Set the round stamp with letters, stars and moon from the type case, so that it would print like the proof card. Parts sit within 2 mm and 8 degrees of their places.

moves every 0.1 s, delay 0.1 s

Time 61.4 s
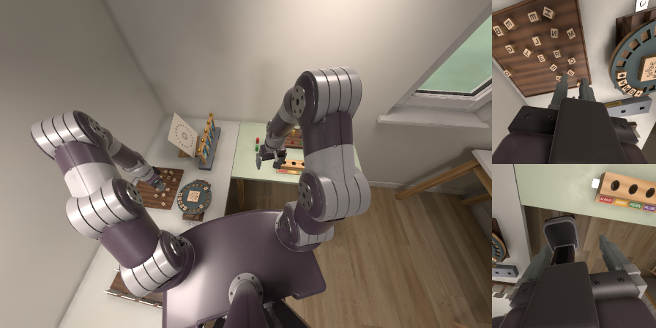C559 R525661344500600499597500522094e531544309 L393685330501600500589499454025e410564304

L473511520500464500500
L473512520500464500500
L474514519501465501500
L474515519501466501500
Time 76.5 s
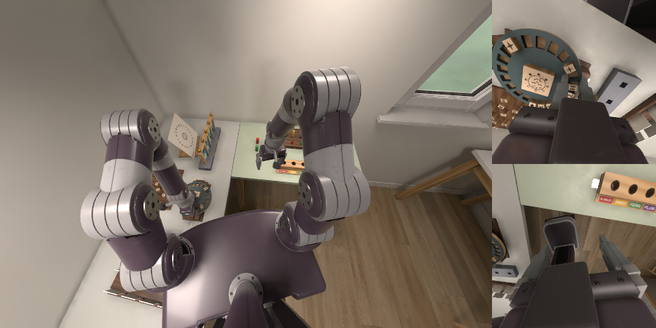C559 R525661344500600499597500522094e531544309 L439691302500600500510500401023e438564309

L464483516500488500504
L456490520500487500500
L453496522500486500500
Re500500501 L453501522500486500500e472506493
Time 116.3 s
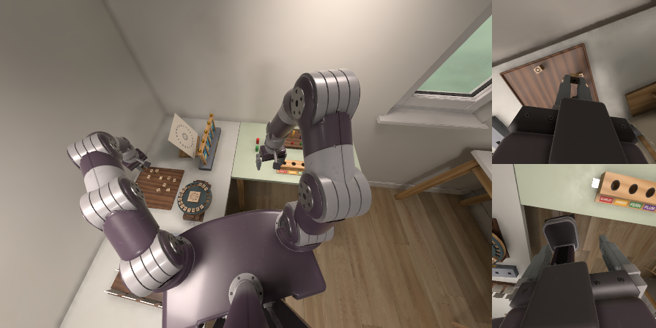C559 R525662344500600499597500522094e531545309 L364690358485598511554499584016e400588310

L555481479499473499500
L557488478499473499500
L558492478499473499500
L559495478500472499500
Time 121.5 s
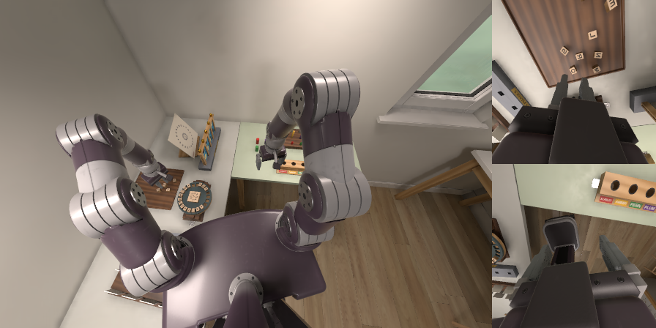C559 R525662344500600499597500522094e531545309 L394689334492600499561506579025e414568307

L475517499500527496500
L476514499500526496500
L480511499500522497500
L488506500500514498500
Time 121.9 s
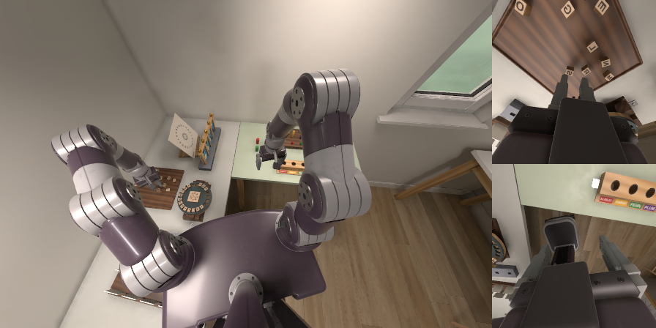C559 R525662344500600499597500522094e531545309 L383696334499600500586501551025e404576307

L496502499500506499500
hold
L501499499
hold
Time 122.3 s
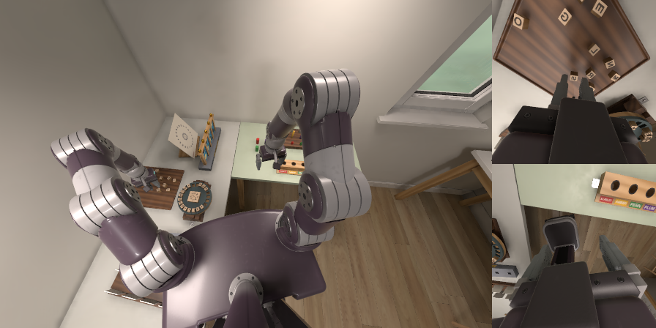C559 R525662344500600499597500522094e531545309 L381698334500600500590500544025e401579307

hold
L500508499
L500517499
L501519499
L501516500
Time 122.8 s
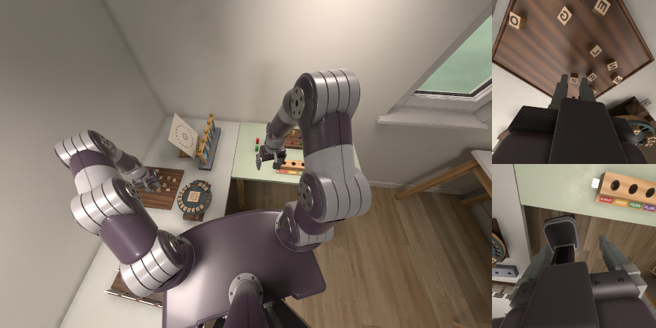C558 R525662344500600499597500522094e531545309 L381701334500600499590500544025e400582308

L501510500
L500504499
L501501499
L501500499501500500475
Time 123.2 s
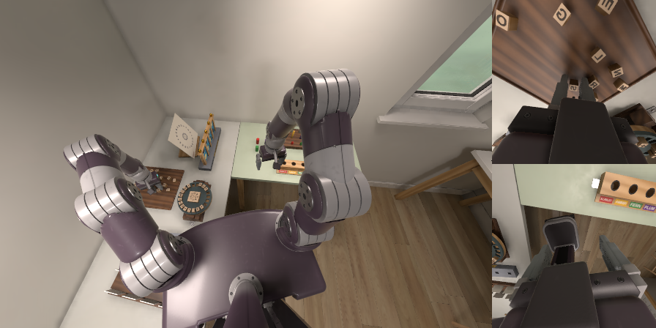C559 R525662344500600499597500522094e531545309 L381707334500600500590500544025e400587309

hold
hold
hold
L501497499
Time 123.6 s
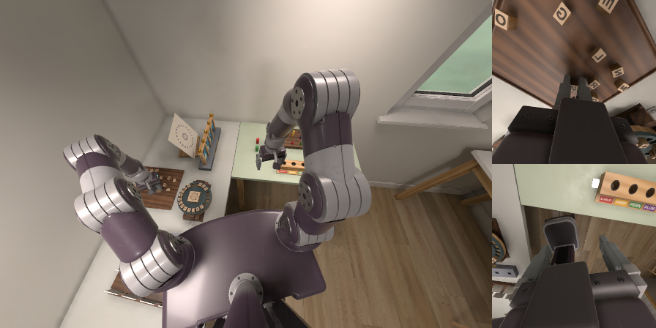C559 R525662344500600499597500522094e531545309 L381707334500600500590499544016e400587309

L501491499
L501484499500501501500
L505474500500505501500
L512467499500511500500
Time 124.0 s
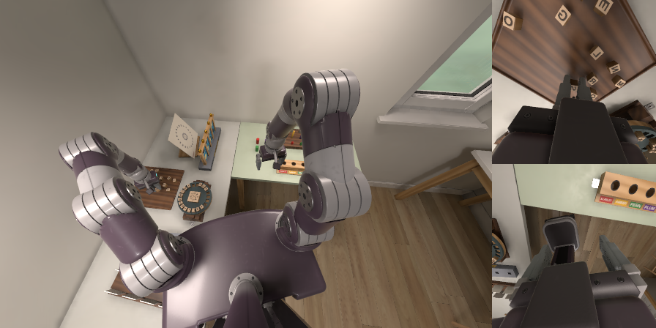C559 R525662344500600499597500522094e531545309 L381702334500600500591500542016e400584308

L520466500499518500500
L526469500499524500500
L530474500499529499500
L533478500500533499500
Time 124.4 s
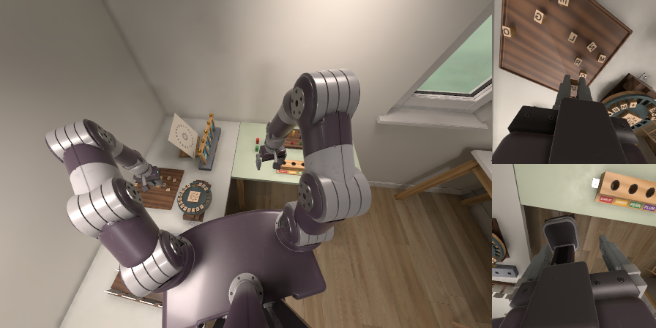C558 R525662344500600499597500522094e531545309 L390689334499600500599501515016e407571306

L537483500500535499500
L539488500500537500500
L540492500500538500500
L540495500499539499500
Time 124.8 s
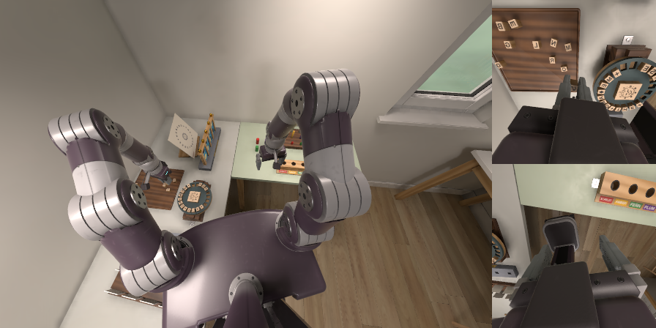C558 R525662344500600499597500522094e531545309 L405683335499600501593501464016e417563306

L540499500499539499500
L540502500500539499500
L539506500500538499500
L537510500500536500500
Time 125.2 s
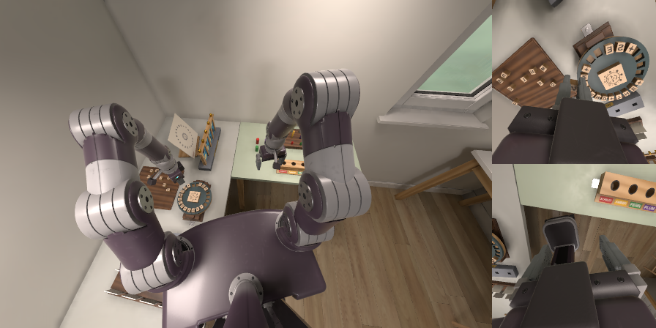C559 R525662344500600499597500522094e531545309 L421683335500600500559500419016e427561308

L529510500500528500500
L520507500501519499500
L510504499500510499500
hold
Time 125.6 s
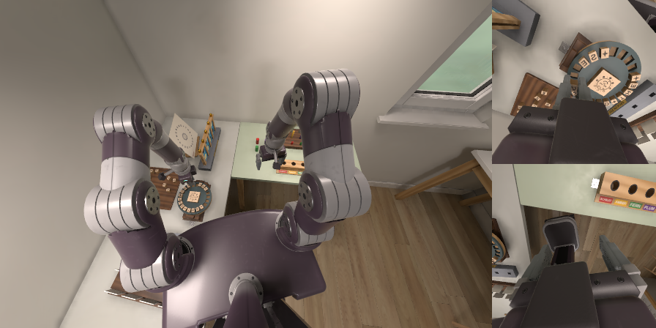C559 R525662344500600499597500522094e531545309 L432687335500600500526500404016e435563310

hold
hold
L500505499
L501510499
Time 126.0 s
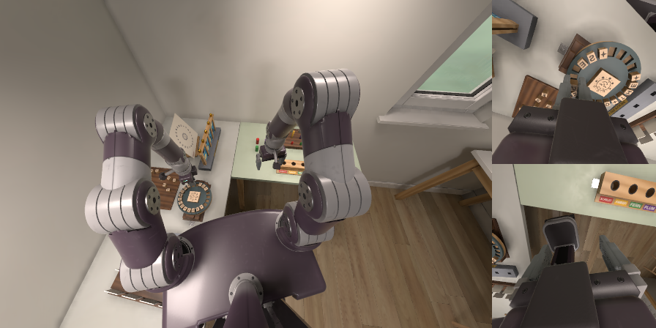C559 R525662344500600499597500522094e531545309 L432687335500600500525499403016e435564311

L501511499501500500500
L500507500
L500505500
L500504499
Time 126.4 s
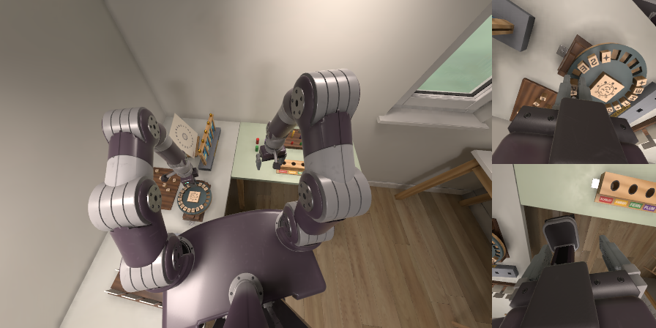C559 R525662344500600499597500522094e531545309 L432691335500600500525500403016e435567313

L500505499
L500506499
hold
hold
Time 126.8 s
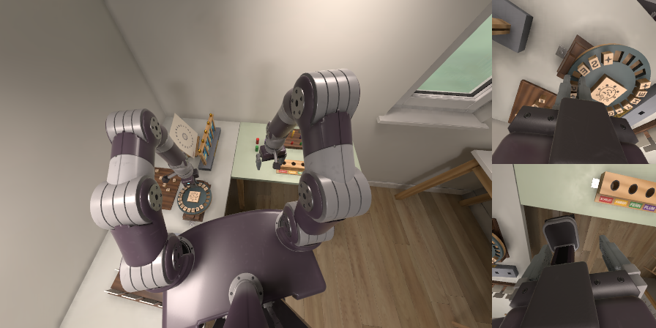C559 R525662344500600499597500522094e531545309 L432694335500600500525500403016e435569314

L500500499
hold
L500500499500500500510
L500500499500500500508
L500498500
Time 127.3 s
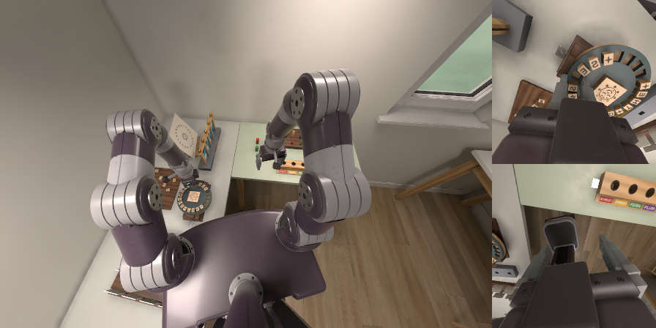C559 R525662344500600499597500522094e531545309 L432694335500600500525500403025e435569314

L500491500500499500500
L498484500500496500500
L490482503500486500500
L481483507500474500500
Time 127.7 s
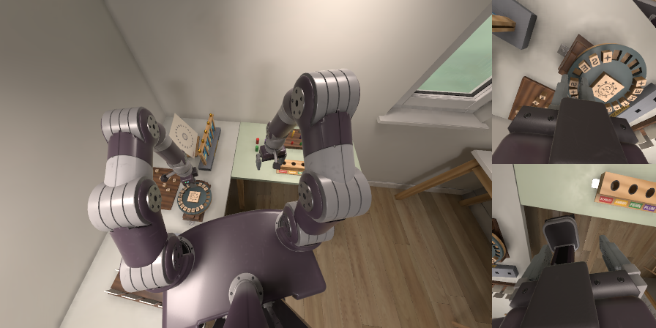C559 R525662344500600499597500522094e531545309 L432690335500600500530500405024e435567313

L475488510500466500500
L473493511500462500500
L472496512500460500500
L472497511500459500500
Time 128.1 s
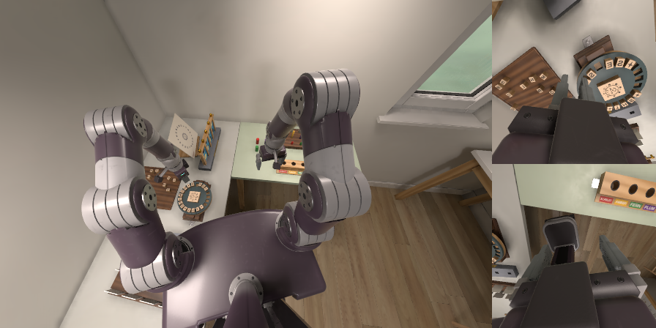C559 R525662344500600499597500522094e531545309 L421685340500600500573500431024e429564311

L472497511500460500500
L472498512500460500500
L472499512500459500500
L472500512500459501500
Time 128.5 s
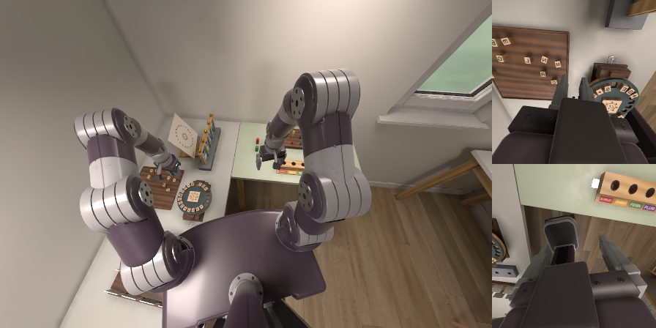C559 R525662344500600499597500522094e531545309 L409685346501600500599499484024e422567311

L472502511500460501500
L472503512501460501500
L472504511501460500500
L473505511500461500500
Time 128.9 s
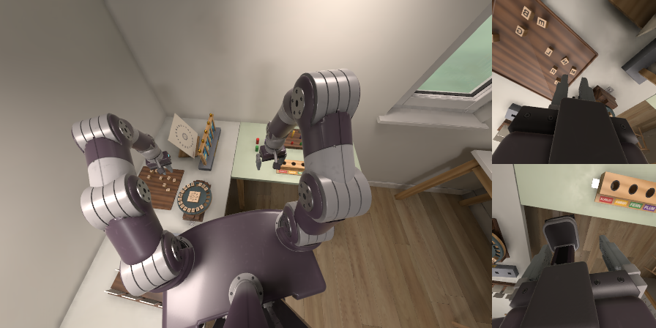C559 R525662344500600499597500522094e531545309 L397686351500600500590500543024e416572312

L474508511500462500500
L474510511501462501500
L475512511501463501500
L475512511500464501500
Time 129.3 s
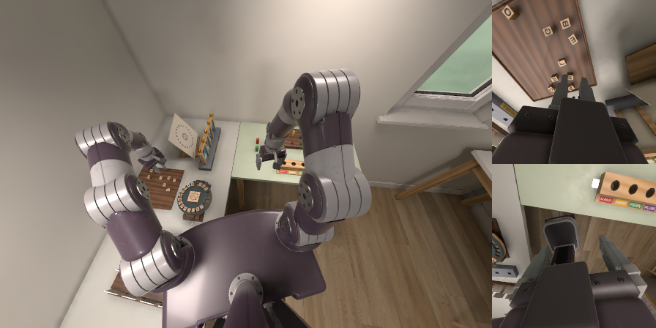C559 R525662344500600499597500522094e531545309 L386690356500600500553500585024e409580314

L475513510500464500500
L476513510501465500500
L480511509501470501500
L485508506501477501500
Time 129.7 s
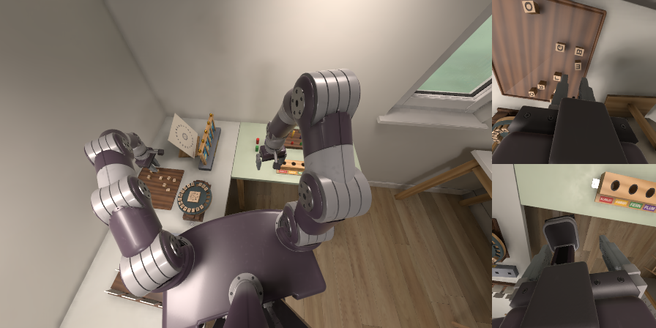C559 R525662344500600499597500522094e531545308 L376696361501600500504500600024e404592315

L492504503501487501500
hold
hold
hold
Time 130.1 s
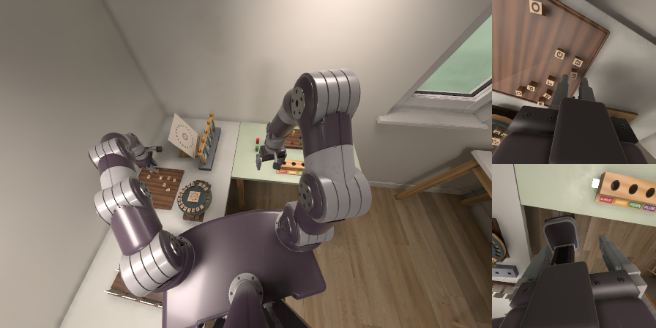C559 R525662344500600499597500522094e531545309 L372698362500600500488500599024e402598315

L501499499500500500500
hold
L501504500
L501513500
L501516499499500500500
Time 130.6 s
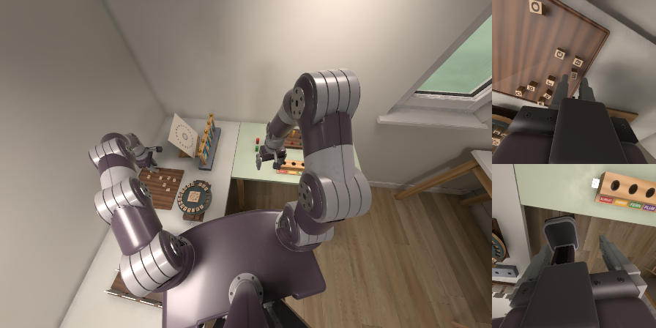C559 R525662344500600499597500522094e531545309 L372699362500600500488500599024e402599315

L501513499
L501507499
L501504499
L501502499
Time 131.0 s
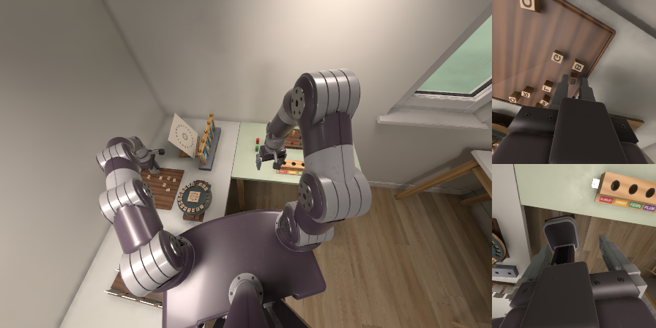C559 R525662344500600499597500522094e531545308 L373704362500600499488501599024e402604316

hold
L500499499500500500476
hold
hold
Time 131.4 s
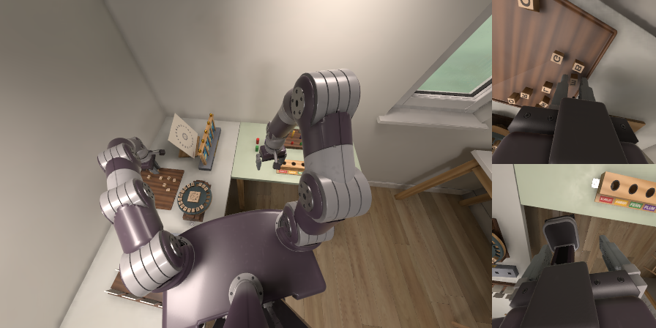C559 R525662344500600499597500522094e531545309 L372705362500600499488501599023e402605316

hold
L501494499
L501487499
L504477498501503500500
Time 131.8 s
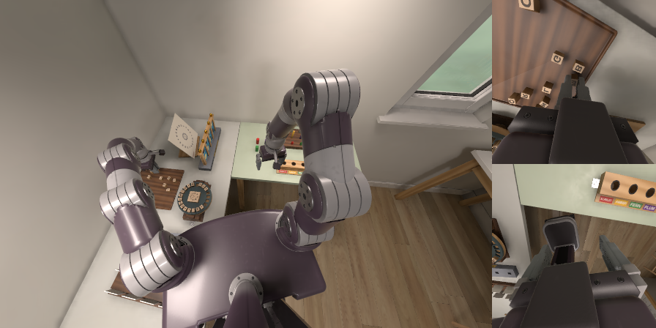C559 R525662344500600499597500522094e531545309 L372705362500600499488501599013e402605316

L510467495500508500500
L520461491500516500500
L531462486499524500500
L539467483499531500500
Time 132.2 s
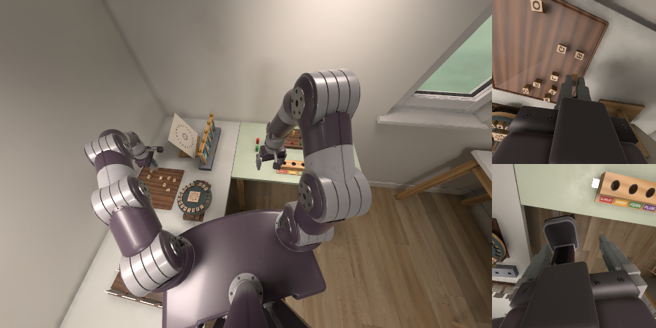C559 R525662344500600499597500522094e531545308 L376693361500600500500500600013e404590315

L545476481499535499500
L548484479499536499500
L549490478499537499500
L550493478499537499500
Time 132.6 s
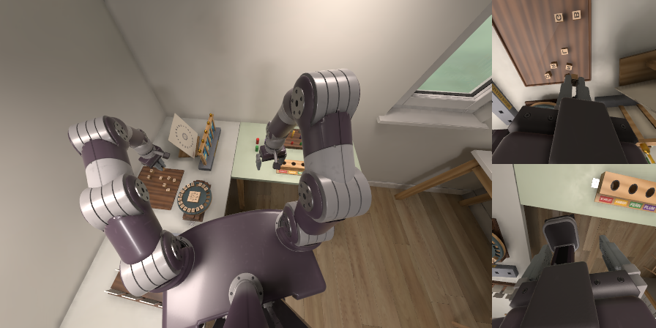C559 R525662344500600499597500522094e531545309 L394682353499600500546500589013e414572311

L551496478499537499500
L551498478499537499500
L551500478500537499500
Re500500499 L548504479500537499500e526490503
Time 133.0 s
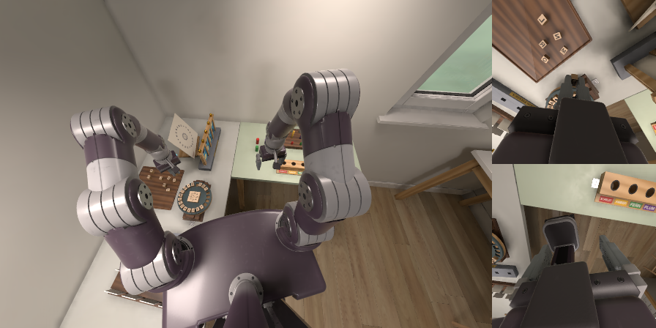C559 R525662344500600499597500522094e531545309 L414680344500600500585500553013e425563309

L544509480500535499500
L536511484500529499500
L525509489500521500500
L514505494500512500500
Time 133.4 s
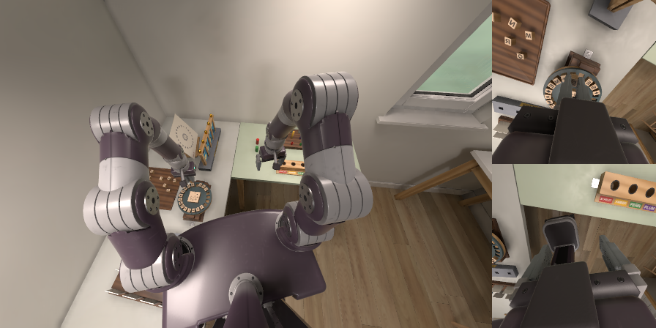C558 R525663344500600499597500522094e531546309 L432684336500600500600500507013e435562310

hold
hold
hold
Re501504495 L500506499e500507499
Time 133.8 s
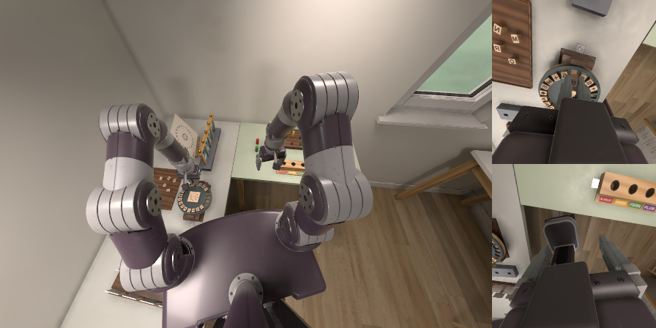C559 R525663344500600499597500522094e531546309 L436686335500600500600500496013e438563311

L500511499500501500500
L500511499
L500507499
L500506498
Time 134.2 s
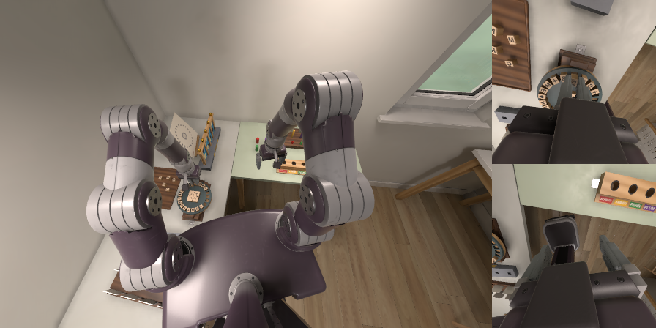C559 R525660344500600499597500522094e531544307 L436687335500600500600500495013e438564311

L500504499
L500502499
L500502499
hold
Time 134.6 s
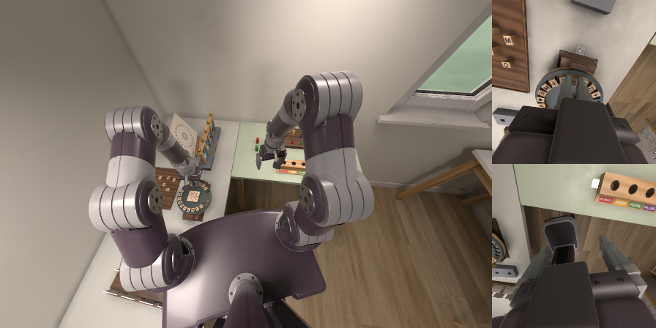C559 R525661344500600499597500522094e531545307 L436690335500600500600500495013e438566312

hold
hold
L500501499500500500510
L500501499500500500507
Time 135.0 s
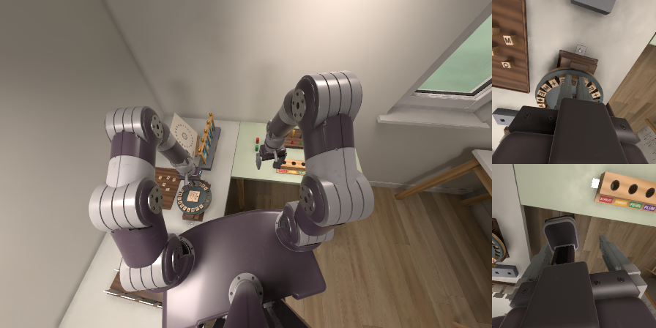C558 R525661344500600499597500522094e531545307 L436690335500600500600500495013e437566313

hold
hold
L500496500
L499489500500499500500
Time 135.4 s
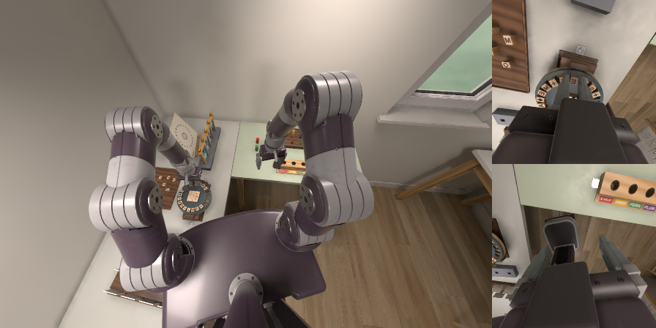C558 R525661344500600499597500522094e531545307 L436690335500600500600500495020e437566313

L491482502500491500500
L476480506500479500500
L460483512500469500508
L447491517500464500500
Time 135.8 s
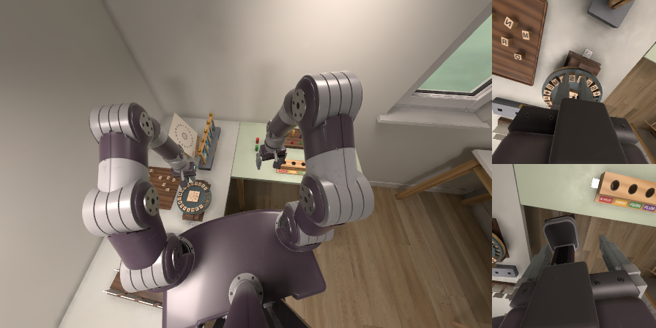C558 R525661344500600499597500522094e531545307 L429683337500600500599500515020e434562310

L443504519500462500500
L446521517500461501500
L453530515500463501500
L459530513501466501500
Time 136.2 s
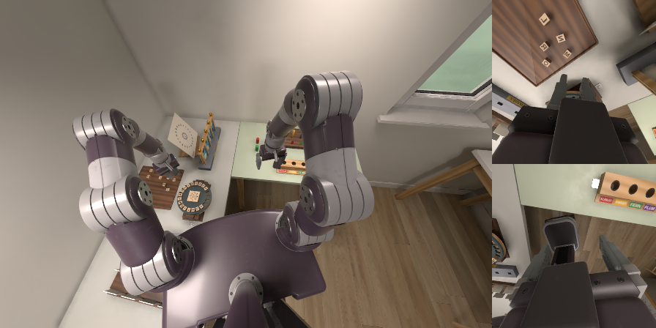C559 R525661344500600499597500522094e531545307 L407687345501600499576500565028e421568311

L468524510501472501500
L477516507501480501500
L486508504500488501500
hold
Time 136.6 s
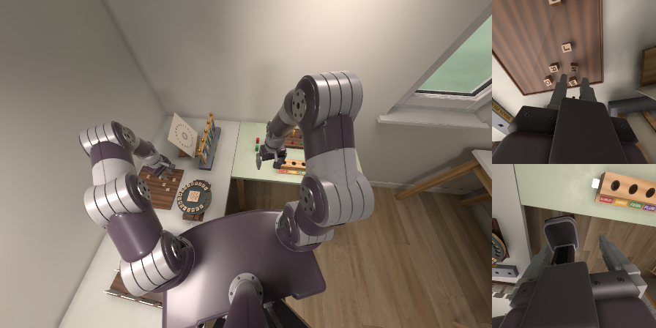C559 R525661344500600499597500522094e532544307 L394696349501600500547500588028e412580314

L500500500501499501500
hold
hold
hold
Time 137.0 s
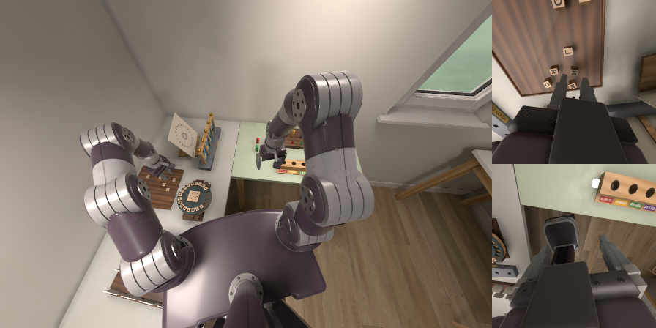C559 R525661344500600499597500522094e531545307 L393697350500600500545500589028e411581314

L500508499
L500517499
L500520499
L500517499
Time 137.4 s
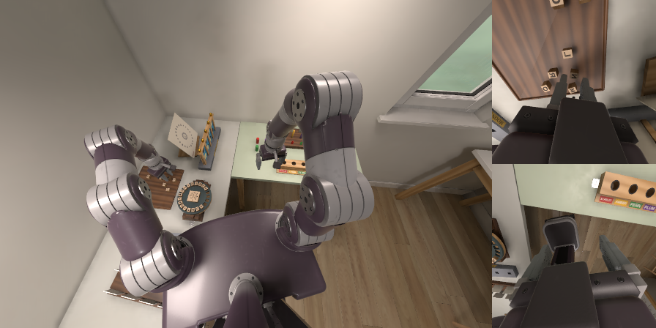C559 R525661344500600499597500522094e531545307 L393701350500600500545500589028e410584315

L500510500
L501504499
L501501499
L501500499500500500473
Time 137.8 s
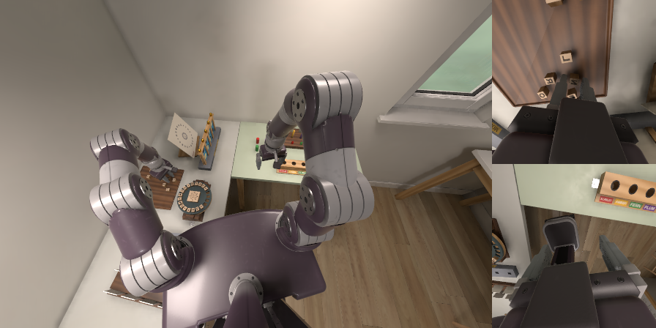C559 R525661344500600499597500522094e531545307 L393706350500600500545500589028e410589316

hold
hold
hold
L500498499
L500492499
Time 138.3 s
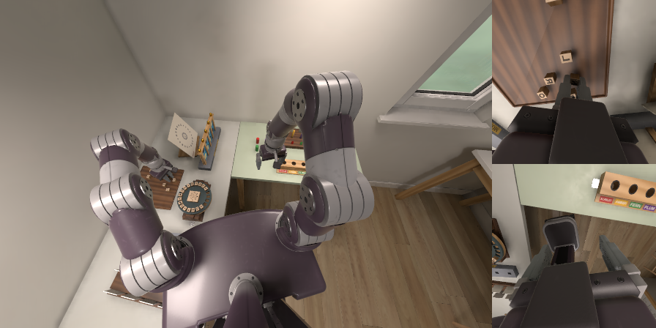C559 R525661344500600499597500522094e531545307 L393706350500600500545500589016e410589316

L502483499
L507471496500503500500
L514462492499506500500
L527460487499511500500
